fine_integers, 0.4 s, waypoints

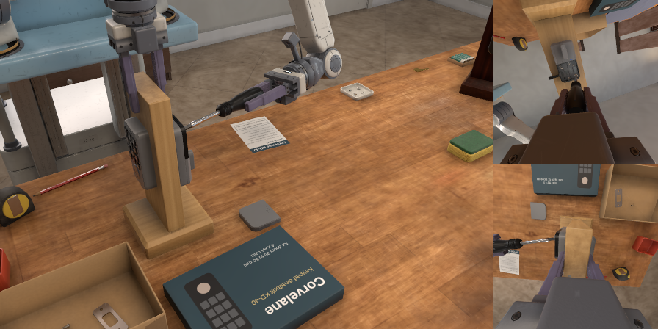R 711 8 285, 1 0 -100, 0 -100 0, 35. L 699 199 220, 22 -98 -2, 97 21 15, 29. Camera 1365 -194 649, -69 41 -60, 52 86 -1
71095,785,28514,31414,-59,129,3521,69855,19902,22001,11390,12195,-9242,2865

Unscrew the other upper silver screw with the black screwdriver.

70881,950,27802,31398,27,18,2515,70227,19967,22284,15311,3776,-124,1887
